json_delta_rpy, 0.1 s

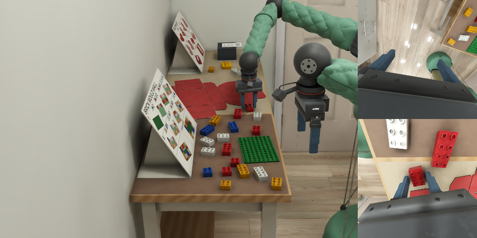R 588 -239 23, 0 0 -100, 99 13 0, 43. L 562 612 311, 0 0 -100, 0 -100 0, 110. Camera 870 1673 894, 2 -90 -43, -100 1 -6

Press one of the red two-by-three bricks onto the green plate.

{}
